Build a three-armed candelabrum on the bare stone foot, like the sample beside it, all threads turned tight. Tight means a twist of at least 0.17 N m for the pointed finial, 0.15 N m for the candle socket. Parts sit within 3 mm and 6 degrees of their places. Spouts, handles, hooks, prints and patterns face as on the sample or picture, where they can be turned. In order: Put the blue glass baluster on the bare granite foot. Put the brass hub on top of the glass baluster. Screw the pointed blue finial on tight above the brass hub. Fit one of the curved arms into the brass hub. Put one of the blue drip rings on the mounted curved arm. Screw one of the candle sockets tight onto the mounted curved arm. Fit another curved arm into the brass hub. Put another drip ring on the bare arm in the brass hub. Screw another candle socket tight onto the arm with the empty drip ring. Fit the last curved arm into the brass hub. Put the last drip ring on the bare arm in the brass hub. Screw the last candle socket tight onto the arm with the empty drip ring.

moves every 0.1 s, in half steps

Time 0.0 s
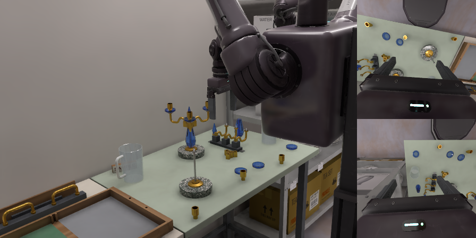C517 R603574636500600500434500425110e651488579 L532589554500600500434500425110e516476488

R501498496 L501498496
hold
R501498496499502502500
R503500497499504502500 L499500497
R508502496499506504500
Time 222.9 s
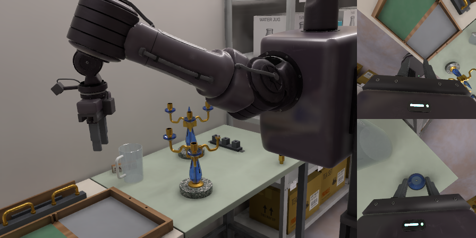C517 R612654628500600500600500499047e644542574 L446580471501600500515500599035e471503401

R499494498
R497478497
R494462492500498500495
R475456475500494500500
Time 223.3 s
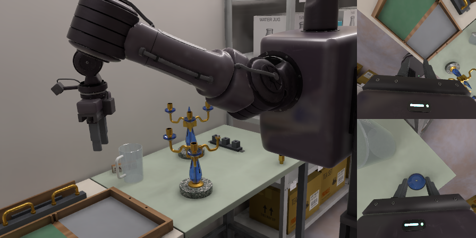C517 R611649627500600500600500501047e646541574 L446580471501600500515500599035e471503401

R455454458500490500500
R434452442500486500500
R420448433498484501500
R417446430498484501500e490484506
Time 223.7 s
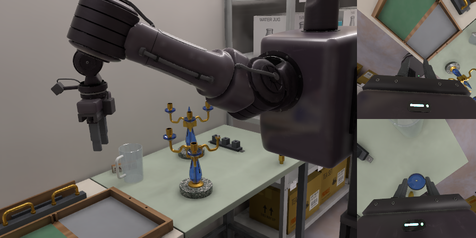C517 R595638614499600500599501512047e649538572 L446580471501600500515500599035e471503401

R417446428500482502500e484482508
R417446428500482502500e472482512 Le499494506
R417448428498482500500
R417446430500482500500
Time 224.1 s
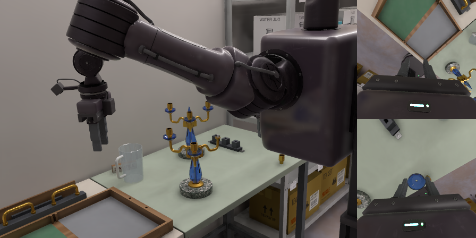C517 R576626598499600500597501526047e644534574 L446580471501600500515500599035e471503401

R415446429500482502500
R417446428498482501500e438466517
R417446428498482501500e424446514
R417446430500484500500e423442510
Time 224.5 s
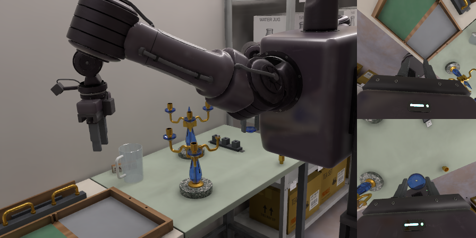C517 R557614583498600499592502539047e632526578 L446580471501600500515500599035e471503401

R417446428500484502500e417442502
R420450431500482502500e420450497
R425452436500484502500e420454490
R434462444500486502500e427456486
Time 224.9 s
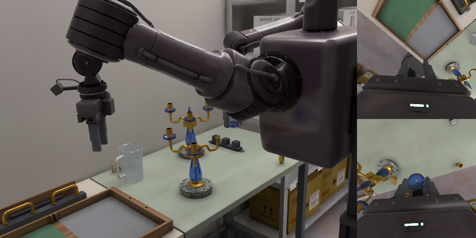C517 R539604568497600499587503550047e614514577 L446580470501600500515499599035e471503401

R442472451500488502500e435468486
R450486454500490502500
R452498459500490502500
R468512471500492500500
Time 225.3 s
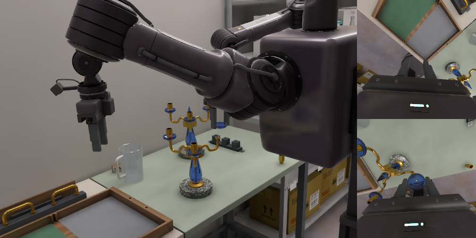C517 R528602558497600499582503557047e601510574 L446580470501600500515499599035e471503401

R485516486500494500500
R497510495
hold
R504500501500500502500
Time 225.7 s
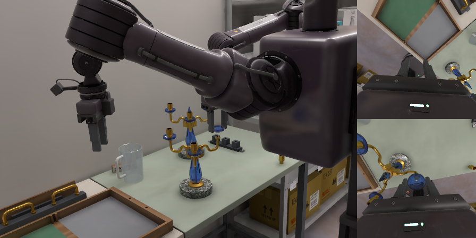C517 R527604557497600499581503558047e598511574 L446580470501600500515499599035e471503401

hold
hold
R502502499
R504506501
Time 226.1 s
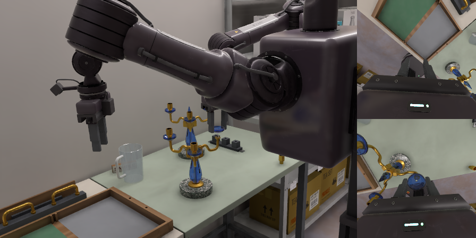C517 R527604557497600499581503558047e598511574 L446580470501600501515499599035e471503401

R504508501
R502508500
R502508500
R502508500
